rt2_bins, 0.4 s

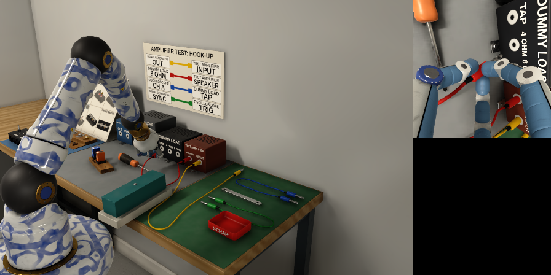R 537 399 69, 48 46 -74, 87 -37 33, 9, tips 0 -13 146, 7 4 143, -13 8 147. Base. Camera -19 -836 631, 50 79 -35, 84 -54 -1

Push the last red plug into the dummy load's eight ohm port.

0 148 114 117 137 119 89 255 128 127 128 128 128 128 127 128 128 128 128 128
